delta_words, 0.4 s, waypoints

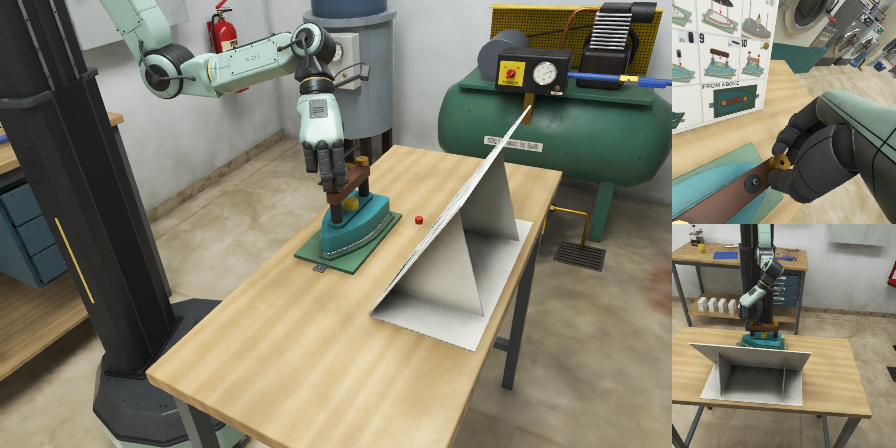R -36 448 866, 1 100 0, 0 0 -100, 15, tips 19 39 148, 30 73 149, 8 73 149, -13 52 67. Base. Camera 1433, -4 54 84, 100 7 0

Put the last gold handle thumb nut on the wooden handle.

R right 1 near 1 cw 13 tipleft 1 open 2t500499500i500502500m500501500r500500500 B500500500
